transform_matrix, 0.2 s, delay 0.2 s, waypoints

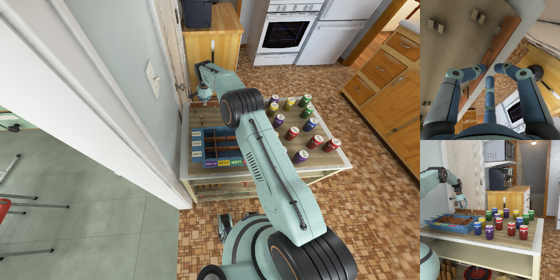R 721 190 68, 28 0 -96, 96 0 28, 18, tips 0 -17 147, 15 9 147, -15 9 147. Base. Head -4 58. Camera 42 205 683, 53 -4 -85, -7 -100 0
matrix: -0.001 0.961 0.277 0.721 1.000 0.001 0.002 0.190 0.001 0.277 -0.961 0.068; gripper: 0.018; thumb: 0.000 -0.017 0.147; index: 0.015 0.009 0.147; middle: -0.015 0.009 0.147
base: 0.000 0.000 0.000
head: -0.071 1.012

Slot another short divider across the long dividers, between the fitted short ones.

matrix: 0.011 0.961 0.276 0.721 1.000 -0.011 -0.001 0.190 0.002 0.276 -0.961 0.054; gripper: 0.000; thumb: 0.000 -0.010 0.147; index: 0.008 0.005 0.147; middle: -0.009 0.005 0.147
head: -0.073 1.010
